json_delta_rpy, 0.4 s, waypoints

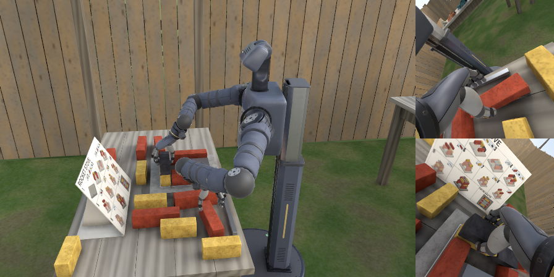R 485 8 149, -1 0 -100, 98 21 -1, 49, tips 14 14 124, 21 78 126, 4 78 125, -13 78 122, -27 78 109. L 245 296 107, 1 0 -100, 94 35 1, 72, tips 15 -3 125, 21 -90 125, 4 -90 125, -13 -90 121, -28 -93 108. Base. Camera 199 1432 951, 5 -90 -43, -100 -5 0

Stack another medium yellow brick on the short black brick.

{"right": {"position": {"x": 17.5, "y": -10.5, "z": 64.9}, "rotation": {"roll": 0.0, "pitch": -0.1, "yaw": -0.3}, "grip": 0.76, "thumb": {"thumb_x": 0.5, "thumb_y": -11.8, "thumb_z": 0.0}, "index": {"index_x": 0.0, "index_y": 11.9, "index_z": 0.0}, "middle": {"middle_x": 0.0, "middle_y": 12.0, "middle_z": 0.0}, "ring": {"ring_x": 0.0, "ring_y": 13.6, "ring_z": -1.0}, "little": {"little_x": 0.0, "little_y": 12.5, "little_z": 0.0}}, "left": {"position": {"x": -0.1, "y": 0.0, "z": 0.3}, "rotation": {"roll": 0.0, "pitch": -0.1, "yaw": -0.1}, "thumb": {"thumb_x": 0.1, "thumb_y": 0.1, "thumb_z": 0.0}, "index": {"index_x": 0.0, "index_y": -0.2, "index_z": 0.0}, "middle": {"middle_x": 0.0, "middle_y": -0.2, "middle_z": 0.0}, "ring": {"ring_x": 0.0, "ring_y": -0.2, "ring_z": 0.0}, "little": {"little_x": 0.3, "little_y": 0.8, "little_z": 0.1}}}
